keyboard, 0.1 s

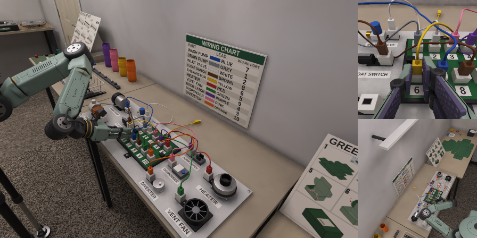R -208 527 667, 64 50 58, 67 0 -74, 15. Base. Camera 1450, 2 57 82, 100 -3 0

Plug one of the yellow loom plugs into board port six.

> r2 z15
